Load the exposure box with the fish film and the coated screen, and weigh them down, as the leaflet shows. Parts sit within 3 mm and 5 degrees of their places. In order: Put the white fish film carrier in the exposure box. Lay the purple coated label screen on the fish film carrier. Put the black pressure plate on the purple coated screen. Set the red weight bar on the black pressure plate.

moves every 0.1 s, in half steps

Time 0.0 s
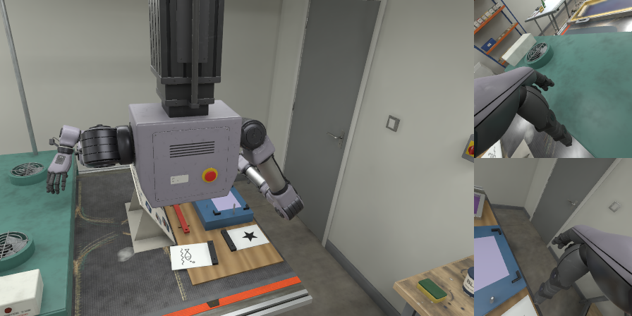C527 R537700602497599512554491584096t515488623i526605624m505606625r484606622l460602603e562673504 L315700557493599508509493599096t515512623i526395624m505394625r484394622l460398603e375639519

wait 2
Rr501490501l500498501
Rr504458494l505476507
Rr505436467l511447495
Rr504447447l512439467
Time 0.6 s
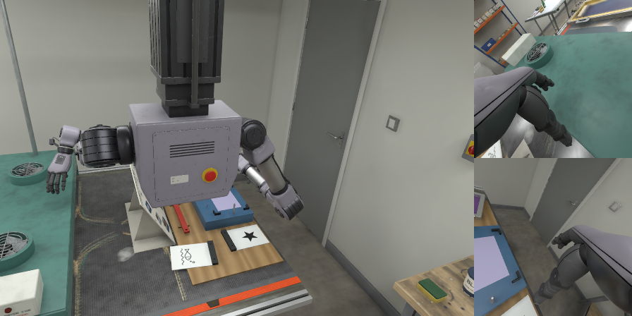C527 R537700602497599512554491584096t515488623i526605624m505606625r488564615l466577610e562673504 L315700557493599508509493599096t515512623i526395624m505394625r484394622l460398603e375639519

Rr501476456l508460453
Rr500496477l502488464
Rr500499493l499501484
Rr500500495l500501494
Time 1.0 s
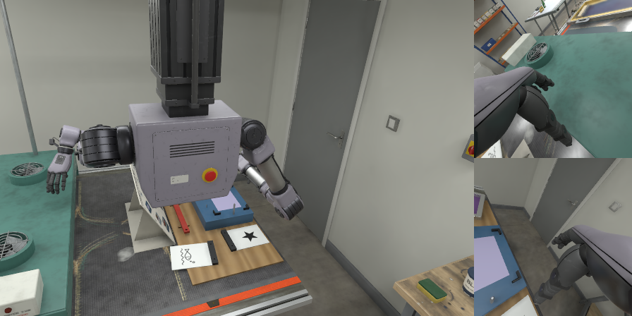C527 R537700602497599512554491584096t515488623i526605624m505606625r489539570l473537563e562673504 L315700557493599508509493599096t515512623i526395624m505394625r484394622l460398603e375639519

R494496506500498504500t500503501i500497501m500496500 L496494504504502500500
R483488517500496508500t500507501i499493501m500493500 L488486511508504500500
R467476531503492514500t500510501i499490501m500490500 L479474521516508501500
R452466544503488520500t500511501i499489500m500489500 L467460531524512501500
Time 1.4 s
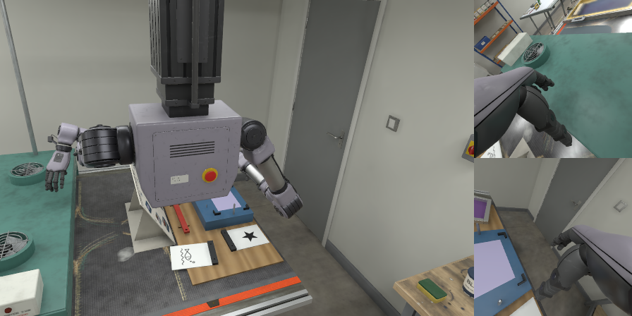C527 R533697606491599513552494585089t515494624i525598626m505600625r489540566l473537560e561673507 L313696560493599515512486598096t515512623i526395624m505394625r484394622l460398603e374640518

R444454548503484524500t500511500i499490500m500489500 L464452536530514501500
R438446551503482526500t500511500i499490500m500489500 L460444538532516503500
R438440547503482528500t500511500i499490500m500489500 L462442536530518505500
R438436543505482526500t500511500i499490500m500489500 L463438534530520507500
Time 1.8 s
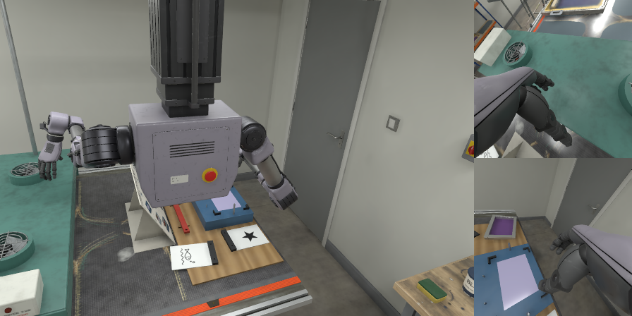C527 R519686616470595513541501591063t515508624i524585626m505586625r489540566l473537560e558672520 L304685568495593538525465590096t515512623i526395624m505394625r484394622l460398603e370640515

R440430541507480526500t500504500i500500499m500499500 L467434529530522507500
R439428535507478526500t501514499i500495500m500494499r500500498l500500498 L469432525528522509500
R443424530507478524500t500499500i500498500m500498500r500500499l500500499 L473432523526522511500
R447424524505480522500t500502500i500495500m500496500 L477434519527524513500
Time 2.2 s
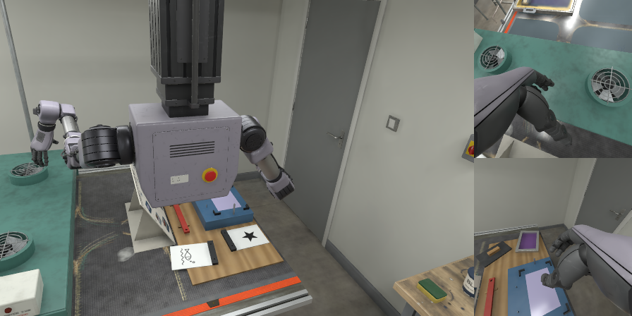C527 R505670624452587511525502597046t516519624i523579626m505579625r489540565l473537559e556668531 L298669575497582557542449575096t515512623i526395624m505394625r484394622l460398603e366641512

R455430518505482520500t500506499i500496499m500496499 L481434513525524513500
R463440514505484516500t501518497i499492499m500492498r500500497l500500498 L484436511523524515500
R474456509505488512500t500502500i500498500m500498500r500500501l500500501 L488440509521526515500
R482470505504492508500t499493501i500502501m500502501 L492440506519528517500
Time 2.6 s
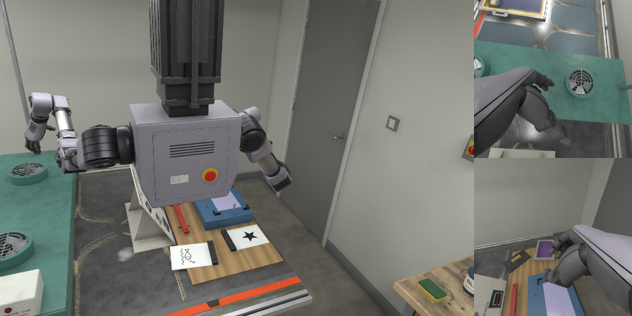C527 R496656627440580507513501599030t516528623i523573625m505573624r489540564l473537558e555664539 L294654579501571571561443556096t515512623i526395624m505394625r484394622l460398603e362643507

R490484500 L496446500517526517500
L500448498517528519500
R500500500500500502500t500498500 L506456496515528519500
L510462496511528520500
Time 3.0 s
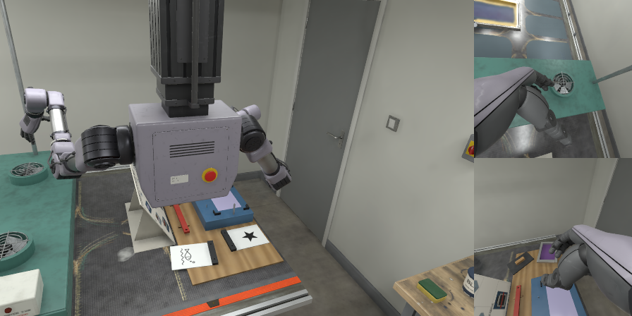C527 R495654628439579507512500599045t515517625i523577626m505577625r489540566l473537560e555664540 L295643579507562578578448534096t515512623i526395624m505394625r484394622l460398603e359646501

L514468491509528520500
L518472489509530522500
R500500500 L521482487505530522500
L525490487503530520500
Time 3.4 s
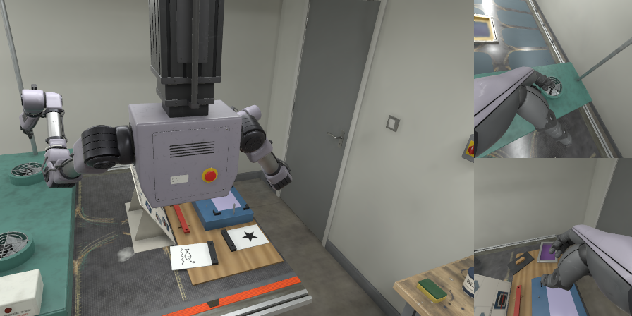C527 R495654628439579507512500599045t515517624i523577626m505577625r489540566l473537560e555664540 L299637576515560579591461513096t515512623i526395624m505394625r484394622l460398603e357651493

L529496485503530520500
L531502485501530520500
L535508482499530520500
L537514482497530518500
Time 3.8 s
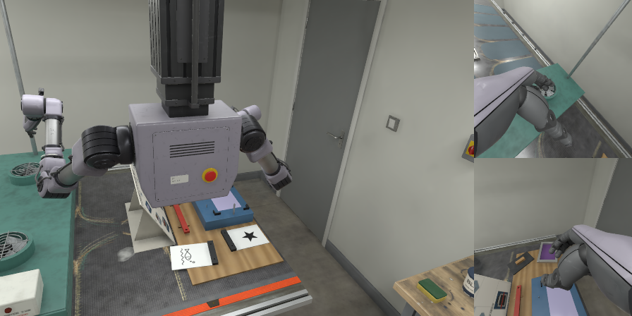C527 R495654628439579507512500599045t515517624i523577626m505577625r489540566l473537560e555664540 L306637573522563575597476491096t515512623i526395624m505394625r484394622l460398603e355656483

L543522478497532518500
L545526478497532518500
L549530476495532518500
L549530476493532516500
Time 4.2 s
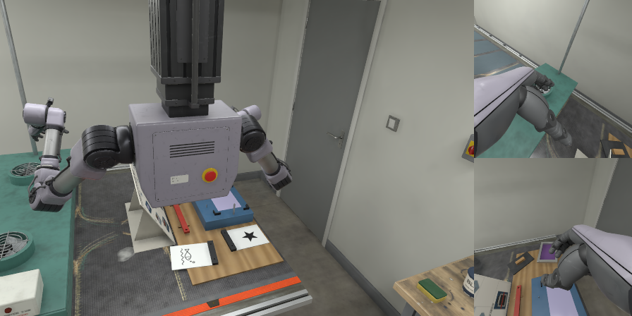C527 R495654628439579507512500599045t515517624i523577626m505577625r489540566l473537560e555664540 L316643568530569566594489469096t515512623i526395624m505394625r484394622l460398603e355661471

L551534476493532516500
L553536474493532514500
L549532476493528512500
L541526478494524510500
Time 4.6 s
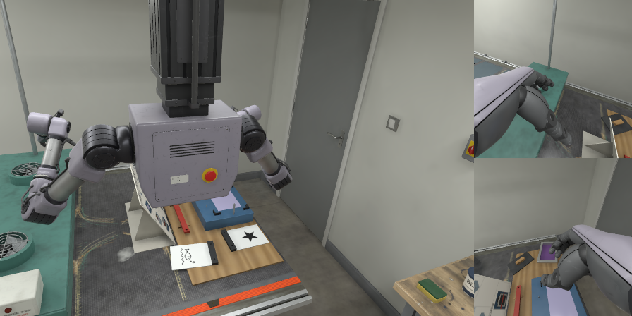C527 R495654628439579507512500599045t515517624i523577626m505577625r489540566l473537560e555664540 L328650562535576554586498448096t515512623i526395624m505394625r484394622l460398603e355664460

L531520485496518506500
L522514489498512504500
L512508493498508502500
hold
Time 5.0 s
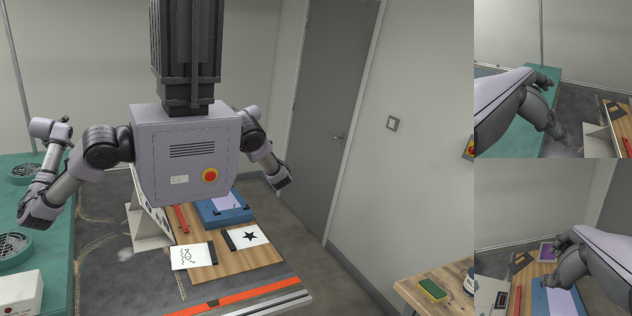C527 R495654628439579507512500599045t515517624i523577626m505577625r489540566l473537560e555664540 L333654559537579549580500440096t515512623i526395624m505394625r484394622l460398603e355664455

hold
hold
B499499501
B498495504
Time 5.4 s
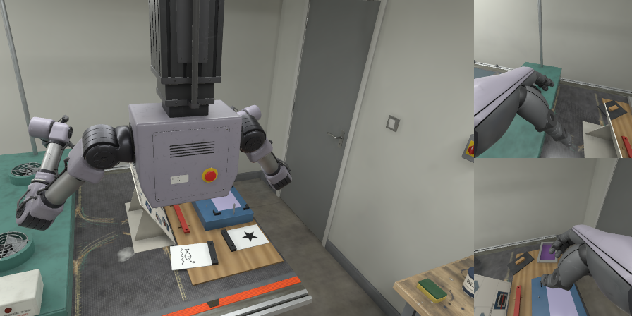C527 R495654628439579507512500599045t515517624i523577626m505577625r489540566l473537560e555664540 L333654559537579549580500440096t515512623i526395624m505394625r484394622l460398603e355664454

B496489509
B494484513
B491479517
B489473522
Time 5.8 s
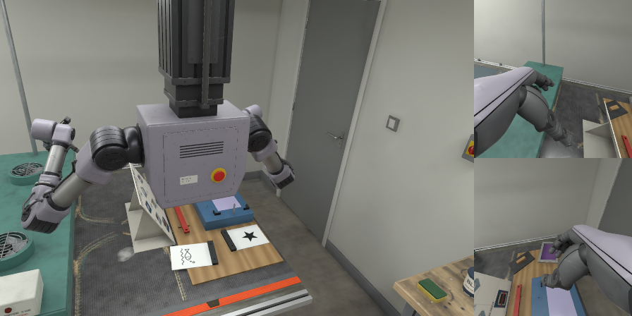C527 R496654629438579505508500600045t515517624i523577626m505577625r489540566l473537560e559664543 L337654554536579550582500443096t515512623i526395624m505394625r484394622l460398603e362664450

B487468526
B486464529
B485459533
B483455536
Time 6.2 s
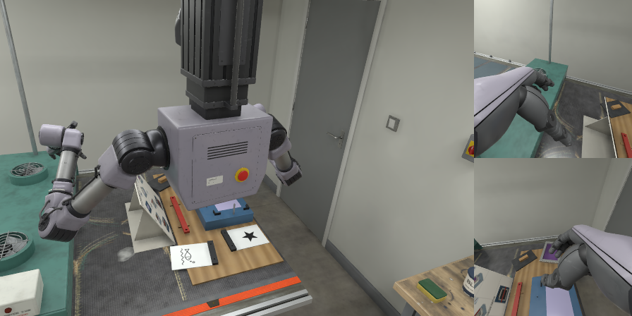C527 R498654631438579499499500600045t515517624i523577626m505577625r489540566l473537560e569664552 L346654542531579553587500450096t515512623i526395624m505394625r484394622l460398603e381664442

B482452539
B480447543
B480445545
B478441548
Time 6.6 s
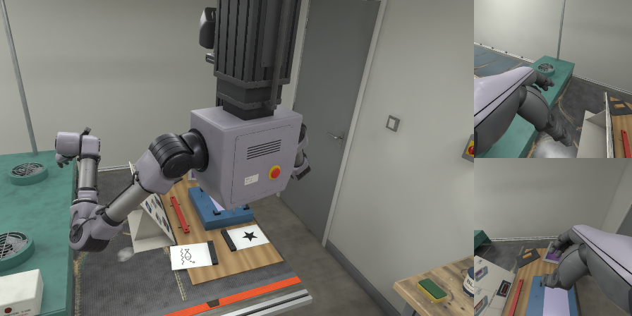C527 R500654635439579491486500599045t515517624i523577626m505577625r489540566l473537560e581664566 L362654527524579557592500462096t515512623i526395624m505394625r484394622l460398603e409664432

B477438550
B477437551
B477435553
B476433554
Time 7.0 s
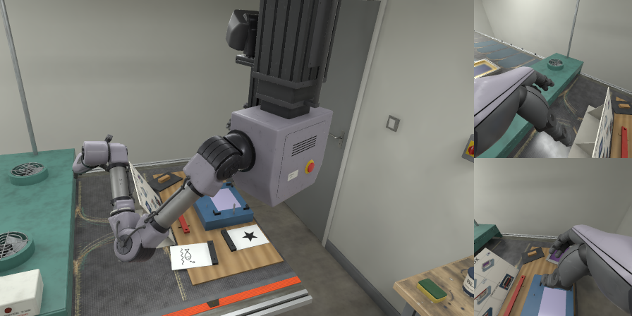C527 R503654641441579482471500596045t515517624i523577626m505577625r489540566l473537560e593664585 L383654512514579560597500477096t515512623i526395624m505394625r484394622l460398603e445664426

B476432554
B476433554
B475431556
B476433554
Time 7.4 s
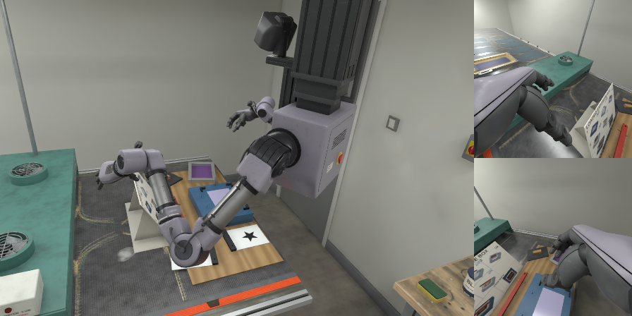C527 R505654647445579472455500589045t515517624i523577626m505577625r489540566l473537560e603664607 L408654500504579561600500494096t515512623i526395624m505394625r484394622l460398603e484664425

B476434553
B476435553
B476435553
B477438550
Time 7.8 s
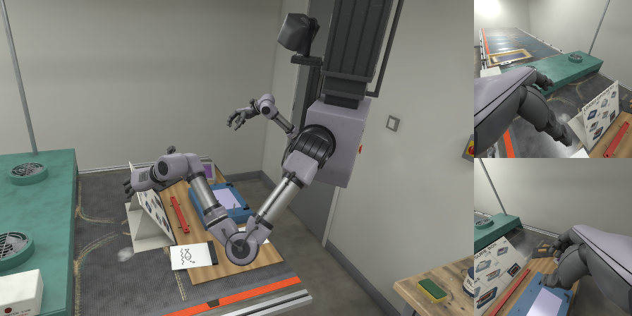C527 R505654653451579463441500581045t515517624i523577626m505577625r489540566l473537560e609664630 L434654492494579561599499510096t515512623i526395624m505394625r484394622l460398603e521664431

B479441547
B479443546
B480447543
B481449541
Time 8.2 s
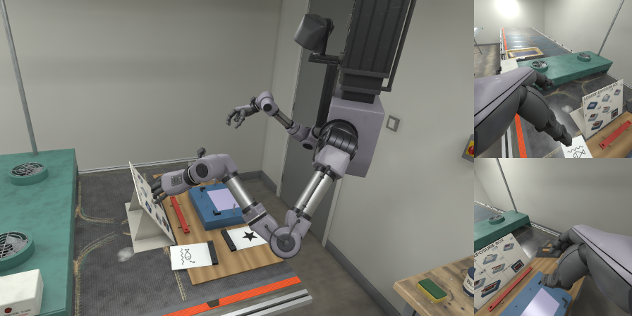C527 R505654658456579456430500571045t515517624i523577626m505577625r489540566l473537560e611664650 L457654489485579560597500524096t515512623i526395624m505394625r484394622l460398603e552664441

B483454537
B485459533
R499500498 B486464530
B487468527
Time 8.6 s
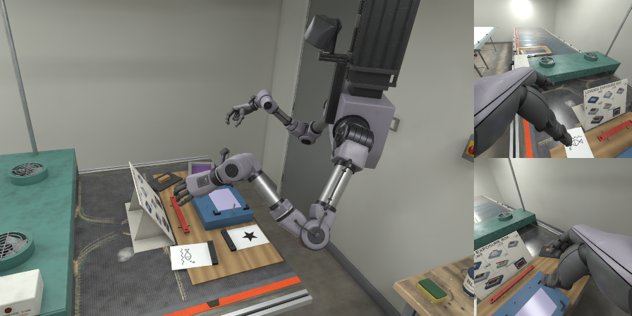C527 R504654662461579453423500564045t515517624i523577626m505577625r489540566l473537560e610664666 L473654489480579558594500533096t515512623i526395624m505394625r484394622l460398603e574664451

B489472523
B491478518
B493483514
B495488510
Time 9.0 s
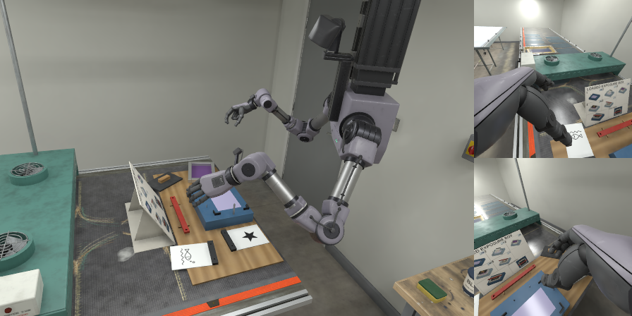C527 R503654665464579450419500559045t515517624i523577626m505577625r489540566l473537560e609664674 L485654490476579557592500540096t515512623i526395624m505394625r484394622l460398603e586664458

B497493506
B499497503
B500498505
B499497511
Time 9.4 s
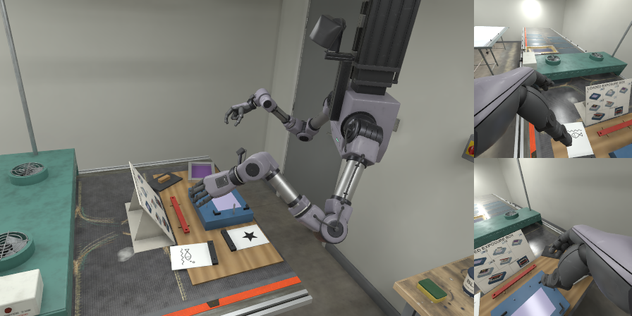C527 R503654664465579449418500557045t515517624i523577626m505577625r489540566l473537560e608664676 L487654490475579556591500541096t515512623i526395624m505394625r484394622l460398603e588664459

B498496518
B498494525
B498491531
B497489538
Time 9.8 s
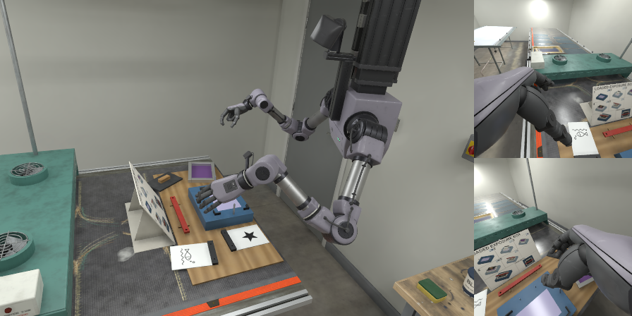C527 R497654657468579447414500551045t515517624i523577626m505577625r489540566l473537560e601664676 L493654481471579554588500548096t515512623i526395624m505394625r484394622l460398603e597664459

B497488543
B497487549
B496486554
B496484560
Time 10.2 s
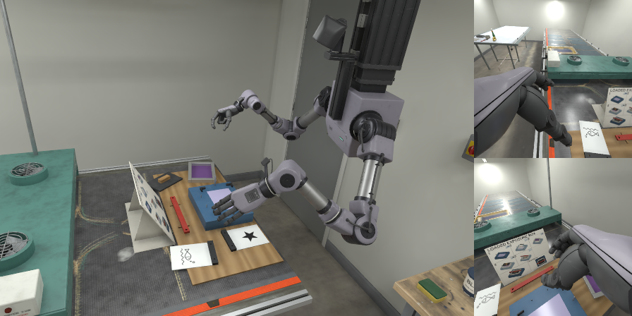C527 R486654641477579443407500538045t515517624i523577626m505577625r489540566l473537560e587664676 L509654467463579549580500561096t515512623i526395624m505394625r484394622l460398603e615664460

B496483563
B496482567
B496480572
B495480574
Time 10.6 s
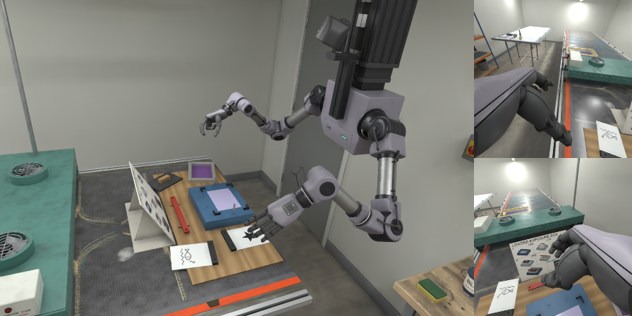C527 R476654617489579439402500518045t515517624i523577626m505577625r489540566l473537560e567664671 L534654451454579540565500576096t515512623i526395624m505394625r484394622l460398603e640664466

B495480577
B495479580
B495478581
B495477583
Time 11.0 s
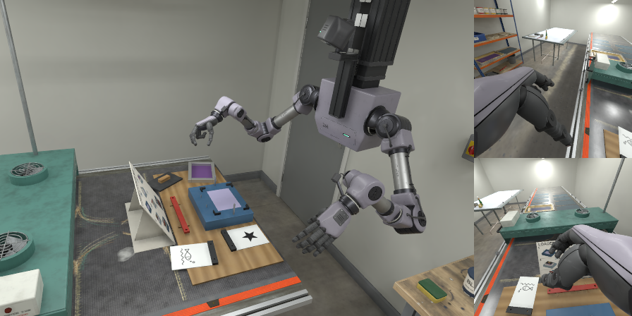C527 R470654586504579438400500493045t515517624i523577626m505577625r489540566l473537560e545664661 L567654440445579528545500589096t515512623i526395624m505394625r484394622l460398603e666664480

B495478582
B495478583
B495478582
B495477582
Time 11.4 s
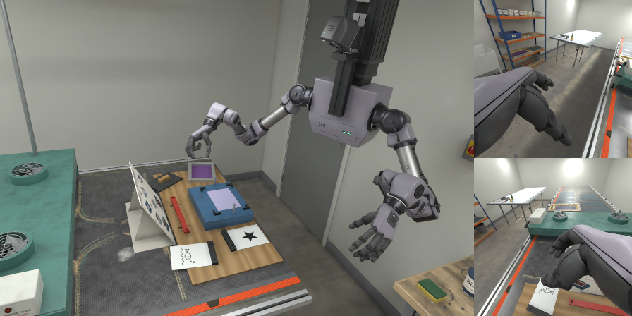C527 R472654554520579442405500468045t515517624i523577626m505577625r489540566l473537560e526664645 L604654437440579513521500598096t515512623i526395624m505394625r484394622l460398603e689664501

B496478579
B496479579
B496480576
B495481572
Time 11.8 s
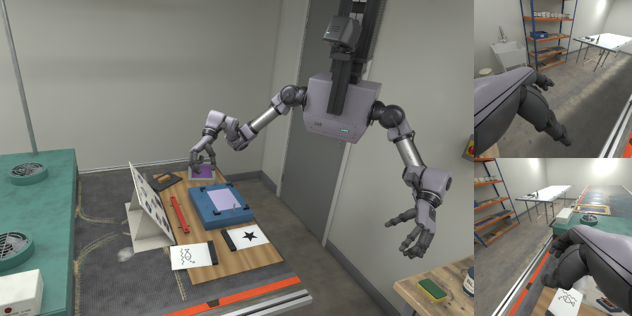C527 R482654525533579448415500447045t515517624i523577626m505577625r489540566l473537560e512664626 L637654442438579498497500600096t515512623i526395624m505394625r484394622l460398603e705664525

B495482567
B496483564
B497484558
B497485554
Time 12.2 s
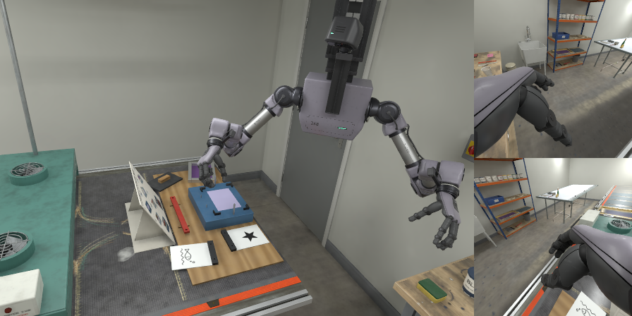C527 R495654503543579456428500431045t515517624i523577626m505577625r489540566l473537560e505664609 L663654453440579486477500597096t515512623i526395624m505394625r484394622l460398603e713664547

B496487548
B497489542
B497490538
B498492532
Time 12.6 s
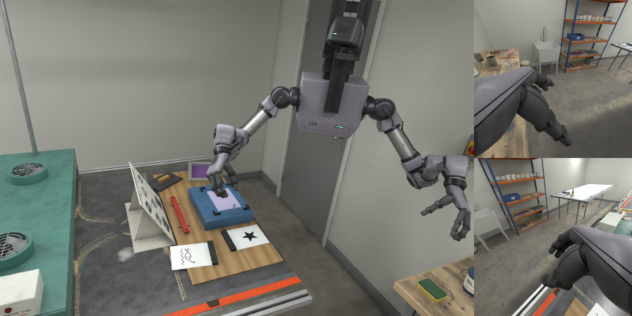C527 R506654490548579462438500422045t515517624i523577626m505577625r489540566l473537560e501664596 L680654463442579478464500593096t515512623i526395624m505394625r484394622l460398603e716664563

B498494525
B499495518
B499497511
hold
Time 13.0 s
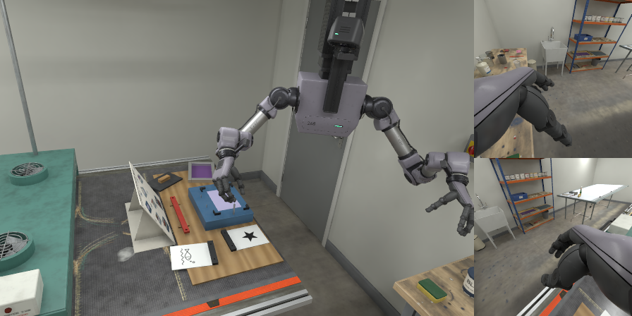C527 R511654485551579465442500418045t515517624i523577626m505577625r489540566l473537560e501664590 L686654468444579475459500591096t515512623i526395624m505394625r484394622l460398603e717664570

hold
hold
hold
hold
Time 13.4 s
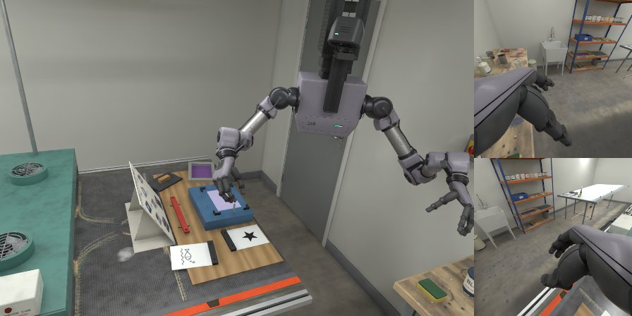C527 R512654485551579465442500418045t515517624i523577626m505577625r489540566l473537560e501664590 L686654468444579475459500591096t515512623i526395624m505394625r484394622l460398603e717664570

R500502500 L500502500
R500510500e500510500 L500510500e500510500
R500522500e500522500 L500522500e500522500
R500534500e500534500 L500534500e500534500
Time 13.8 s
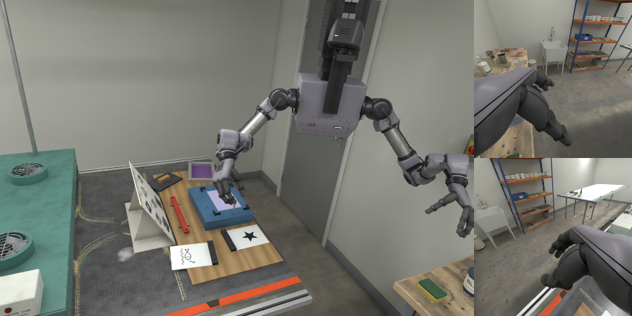C527 R512657485551579465442500418045t515517624i523577626m505577625r489540566l473537560e501666590 L687656468444579475459500591096t515512623i526395624m505394625r484394622l460398603e717666570

R500542500e501540502 L500542500e499540503
R500550500e503544505 L500552500e499544505
R500548500e502544503 L500548500e498544504
R500542500e500542500 L500540500e500542500
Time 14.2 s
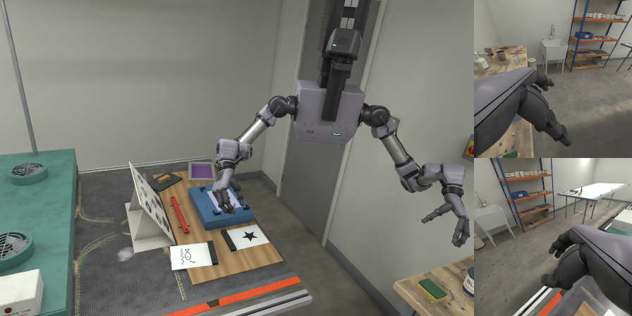C527 R512667485551579465442500418045t515517624i523577626m505577625r489540566l473537560e501676591 L686667468444579475459499591096t515512623i526395624m505394625r484394622l460398603e717676571

R500538500e499540498 L500536500e502540499
R500540500e500540500 L500540500e500540500
R500540500e500540500 L500542500e500540500
R500542500e500542500 L500542500e500542500
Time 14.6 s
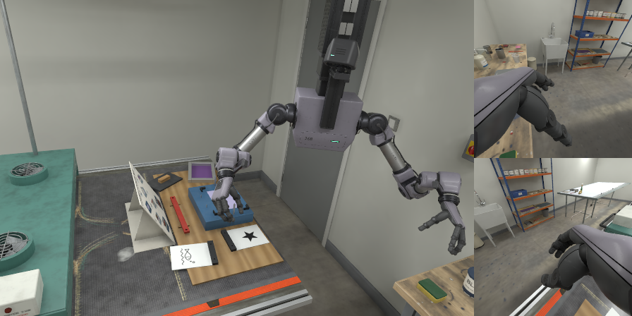C527 R512675485551579465442500418045t515517624i523577626m505577625r489540566l473537560e501685591 L687674468444579475459500591096t515512623i526395624m505394625r484394622l460398603e717685571

R500540500e500540500 L500540500e500540500
R500540500e500540500 L500540500e500540500
R500540500e500540500 L500540500e500540500
R500540500e500540500 L500540500e500540500
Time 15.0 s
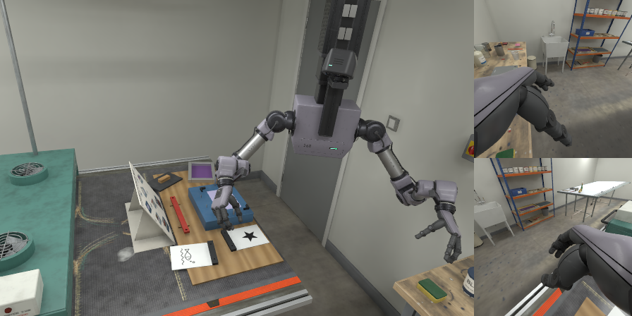C527 R512685485551579465442500418045t515517624i523577626m505577625r489540566l473537560e501694591 L686685468444579475459499591096t515512623i526395624m505394625r484394622l460398603e717694571

R500540500e500540500 L500540500e500540500
R500538500e500540500 L500538500e500540500
R500538500e499540498 L500536500e502538499
R500534500e498538497 L500532500e502538496
